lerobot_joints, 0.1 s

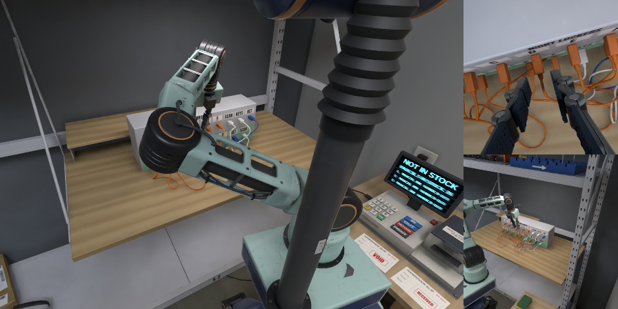R joints -81 67 -109 107 -104 -86 136, 511 180 160, 33 8 -94, 21 -98 -1, 30. Torso joints 325. Camera -280 349 583, 78 -29 -56, -33 -94 4
{"j1.pos": -80.6, "j2.pos": 67.0, "j3.pos": -108.6, "j4.pos": 107.2, "j5.pos": -103.6, "j6.pos": -85.9, "j7.pos": 135.8, "grip.pos": 22, "t1.pos": 324.9}

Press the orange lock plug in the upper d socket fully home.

{"j1.pos": -85.1, "j2.pos": 66.8, "j3.pos": -113.3, "j4.pos": 112.6, "j5.pos": -106.0, "j6.pos": -87.7, "j7.pos": 133.8, "grip.pos": 22, "t1.pos": 325.3}
